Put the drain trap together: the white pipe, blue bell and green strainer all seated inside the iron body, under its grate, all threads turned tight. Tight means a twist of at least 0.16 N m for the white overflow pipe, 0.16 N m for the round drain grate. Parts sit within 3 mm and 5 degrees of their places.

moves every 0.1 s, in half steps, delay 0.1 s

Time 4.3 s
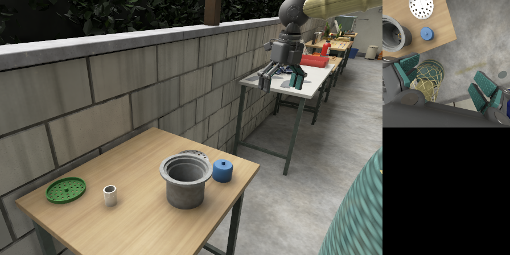C526 R575561456501600500594499535112e681474407

hold
B500500504
B500500516
B500500531
R493500500 B500500545
B500500557
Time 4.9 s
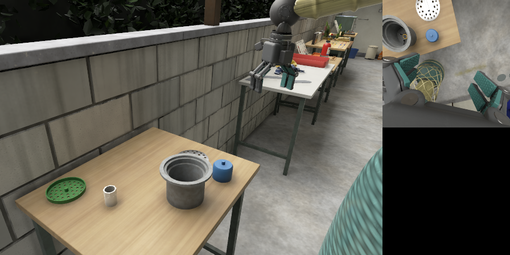C526 R565561454500600500591500541112e676474411

B500500565
R498500499 B500500570
B500500571
B500500570
B500500563
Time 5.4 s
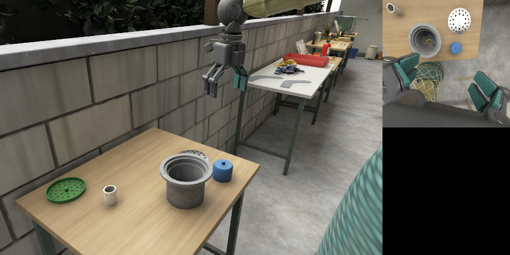C526 R525561441501600500578499562112e644474427

B500500554
B500500542
B500500528
R503500500 B500500512
R506500502
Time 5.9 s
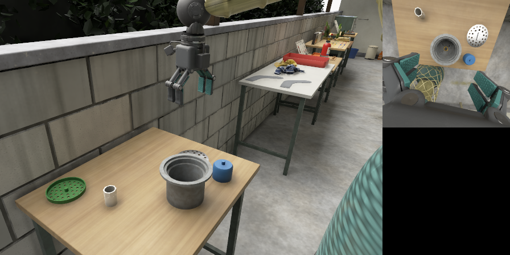C526 R502561428501600500567499574112e619474433

hold
hold
hold
hold
hold
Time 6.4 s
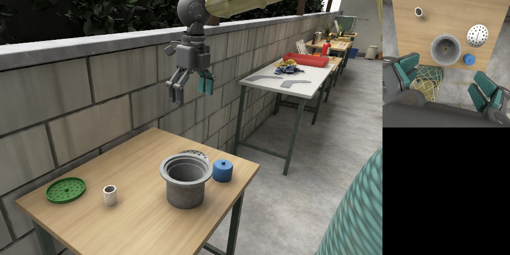C526 R503561428501600500567499574112e619474434

R479512495500484500460
R455528490500464500460
R430544487500448500460e429532528
R417550485500436500469e414544532
R408556484500426500500e402550531
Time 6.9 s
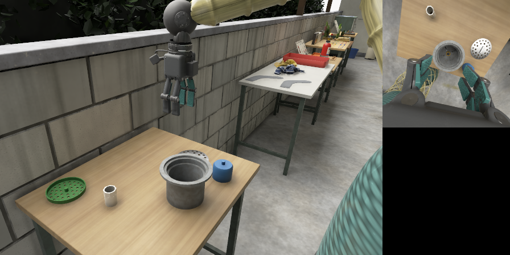C526 R490569426501600500536499593066e605480439

R402558482499422502500e399556529
R401560481499422502500e398558523
R403562481500422503500e400562517
R405564482500422503500e405566513
R408568481500422503500e407572510
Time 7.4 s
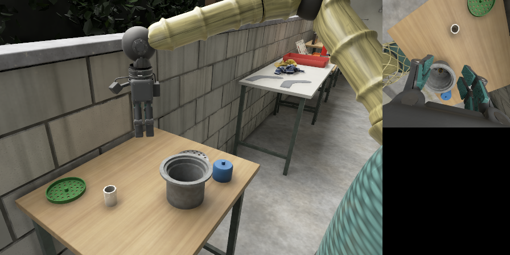C526 R467584422502600500471501596066e582493443

R414576483499422502500e411574508
R422584486499422502500e419576507
R435590488500424503500e431578507
R448592490500428503500e443576508
R463586493500434503500e457568509
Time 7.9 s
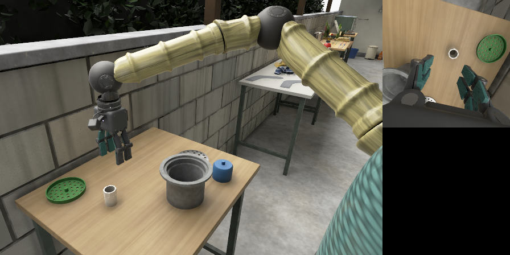C526 R446606418502600500415502553066e558514445

R475580497500442503500e469562510
R485570497500452503500
R492558497500462503500
R498546499500478503500
R500536500
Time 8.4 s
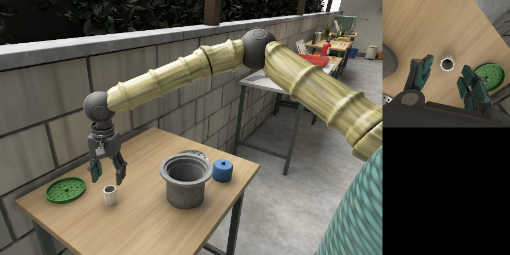C526 R441626417501600500400501509066e550529447

R499520502500500500500
R500508500
R501502498
hold
R500500500
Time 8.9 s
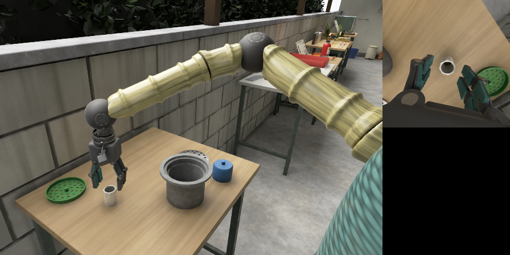C526 R441630417501600500400501508066e549531448

hold
R500500500
hold
R500502500500500500492
R497516500e496514502
R496530502e493520503
R496538502e492520501
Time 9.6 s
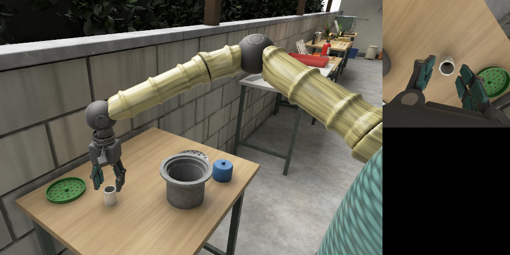C526 R440632417501600500400501508058e548532448

R497532500500502500500e492518501
R500526497e494516501
R500518497500500500460e497510500
R500510500500498500460
R500502500502500501460
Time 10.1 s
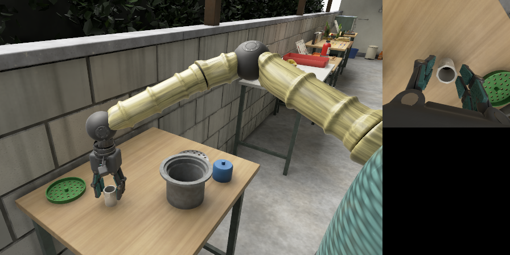C526 R440640417501600500400501509055e547537448

R500498500502500501460
R498498499500500500490
R500500500500500500490
R501500498500500500490
hold
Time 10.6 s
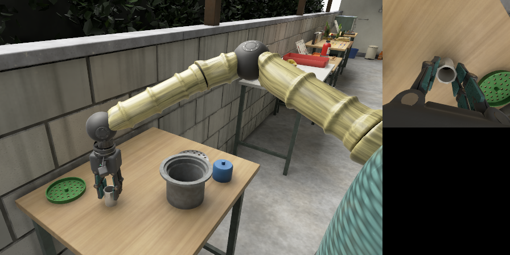C526 R440640417501600500400501509038e546537448

hold
hold
R500474500
R504448501500496500500
R516422502500472500500e530468509
R531410505500446500500e545472520
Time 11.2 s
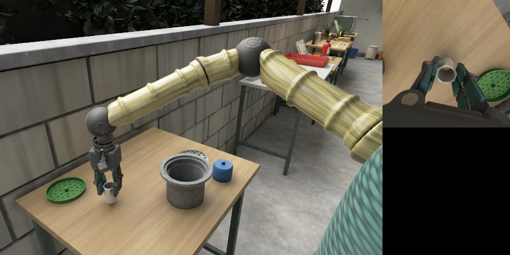C526 R440634418500600500400500507038e548534448

R550408513500430500500e562472530
R570416515500422500500e576472534
R586428517500418500500e590476539
R597442519500416497500e596486541
R603454521500416497500e600496542
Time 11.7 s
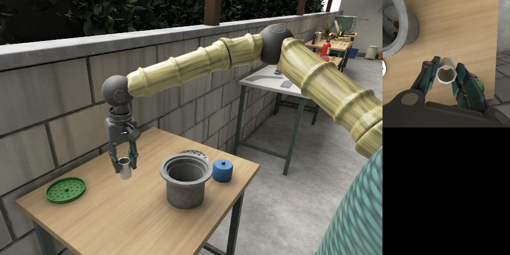C526 R455612420500600501416500446038e567526456

R607464522500418497500e606504541
R605472521501422498500e605508535
R601478520500424500500e601512530
R592486519500432497500e592516526
R582492516500440497500e579518520
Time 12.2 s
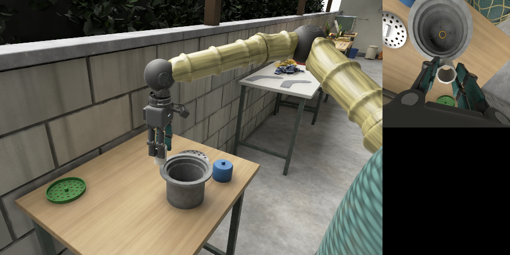C526 R486602426499600500482500402038e600527467

R570502513500448497500e567518516
R556508511500460497500e555516512
R537518507501478498500e536514508
R519524504500492500500e518516506
R507520500
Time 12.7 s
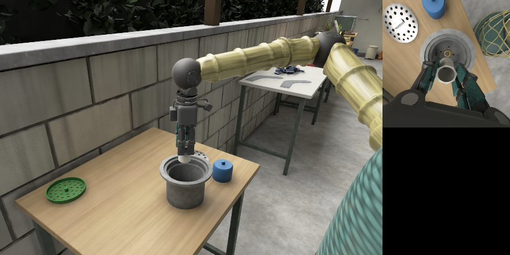C526 R500603429500600500517500401038e612531470

hold
R500502500
hold
hold
hold
hold
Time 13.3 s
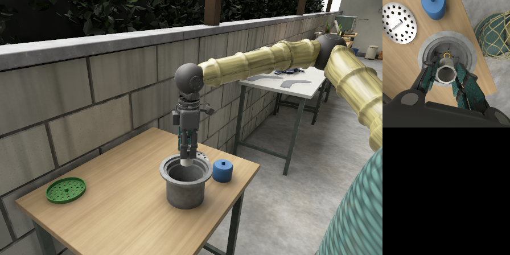C526 R501606430500600500518500402038e613532470

R500500497
hold
R498498499
R498498499
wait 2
R498526496
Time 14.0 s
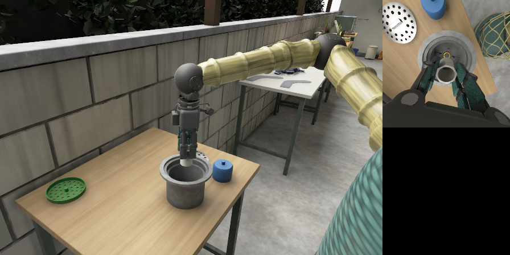C526 R501606429500600500518500402038e613532470

R497554493
R498576496e483532507
R500580497e486538510
R501576498e487538508
R501566498500500500500
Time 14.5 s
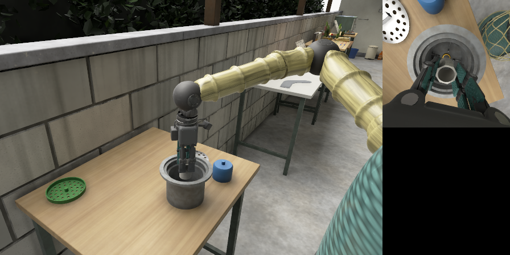C526 R501620429501600500518500402038e609538472

R501550498
R498536499
R500524500
R500516500
R501510498
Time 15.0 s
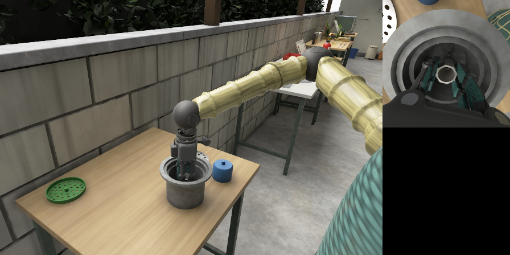C526 R501634429501600500518500402038e607543473

R501506498
R498504499
hold
hold
R498502499
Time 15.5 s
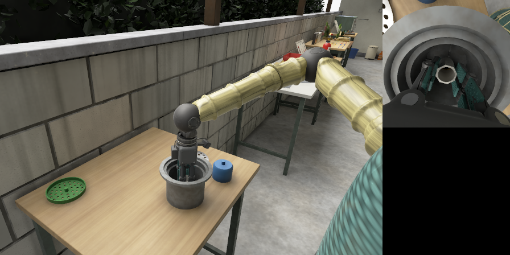C526 R501635428501600500518500402038e607544473

R498504499e499510502
hold
hold
hold
R497504500500542500500
R497504500500584500500e498496499
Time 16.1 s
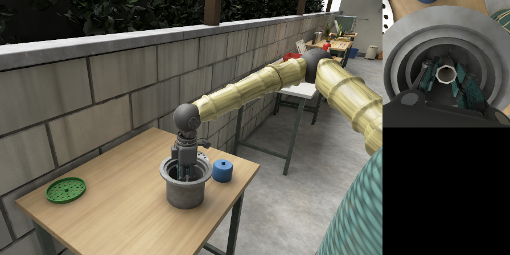C526 R501635428501600500518500402038e607545473

R499504502500600500500
R499504502500602500500e498496499
R499504502500602500500
R499504502500602500500e498494499
R499504502500602500500
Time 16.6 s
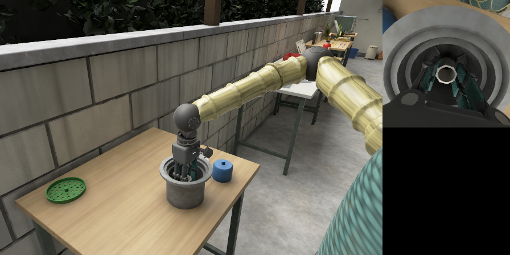C526 R501635429501600500436501423038e606542473

R500504503500602500500e501492498
R502504501500602500500e503496500
R502504501500602500500
R502504501498602499500e497494498
R502504501500602500500
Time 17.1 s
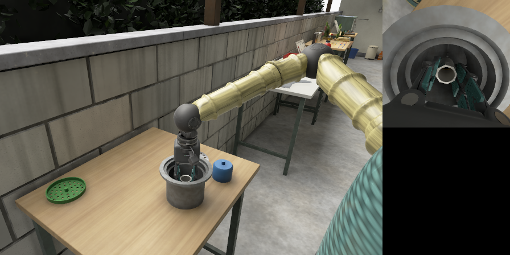C526 R501636429501600500401501516038e606540472

R503504500500602500500e501490498
R503504500498602499500
R503504500498602499500e497496498
R503504500500602500500
R501504498498602499500e497492498
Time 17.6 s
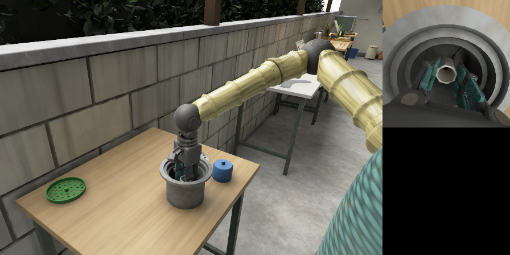C526 R501636429500600500447500585038e606537471

R502504497498602499500
R502504497498602499500e495492497
R502504497498602499500
R502504497498602499500e495492497
R501502496498602499500
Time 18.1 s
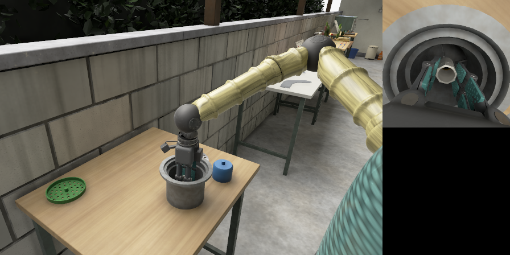C526 R501636429500600501538499593038e604533470

R501502496498602499500e495490497
R501502496497600500500
R500502497497602500500e496488495
R500502497497604500500e496488495
R498502496497606500500e496488495
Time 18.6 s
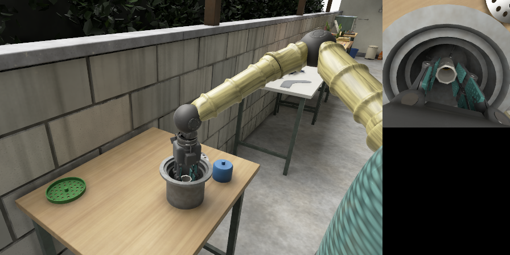C526 R501636428501600501597499524038e603529468

R498502496497606500500e493482493
R498502496499604502500e493484493
R498502496500588500500
R497502498500566500520e495490497
R497502498500538500500
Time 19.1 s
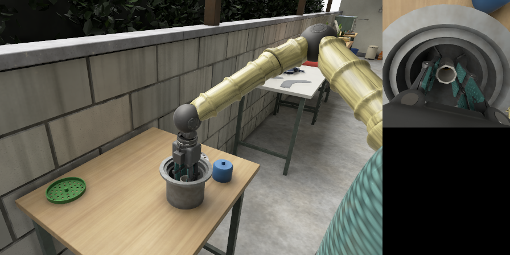C526 R501636428501600500577499436038e601524466

R498502499500512500500
R501500498500468500500
R503498500500424500500e511514508
R500498500500402500500
R500500500500398500500e510520510
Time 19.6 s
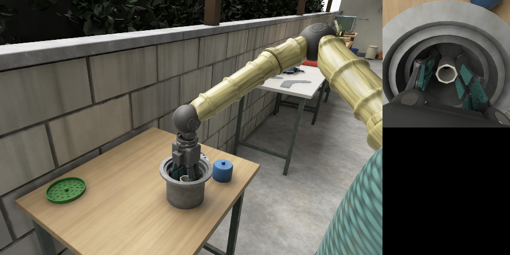C526 R501636428501600500583499445058e601525467

R500500500500398500500
R500500500500398500500e509522509
R498500499500396500500
R500500500500396500500e507520507
R500498500500398500500
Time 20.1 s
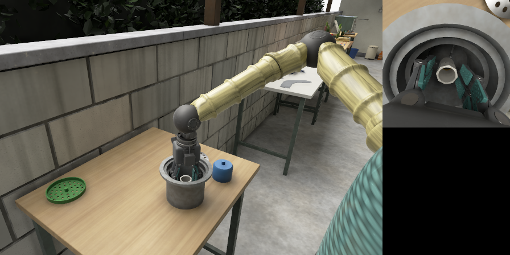C526 R501636428501600500593499537058e603530469

R501500498500398500500e507518507
R498500499499398502500
R500500500500398500500e505516506
R500500500502398501500
R501500498500398500500e502516504
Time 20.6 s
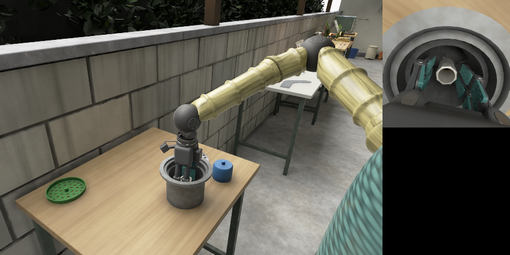C526 R501636428501600500522500598058e604535470

R500500500500398500500
R500500500500398500500e507512505
R500500500500398500500
R500500500500398500500e502514504
R498500499502398501500
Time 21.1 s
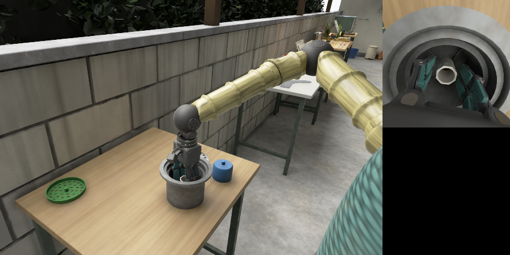C526 R501636428501600500433501574058e605538471

R500500500500398503500e505514503
R501498498500396500500
R501500498500396500500e505512503
R498500499500398500500
R500500500500398500500e500516503
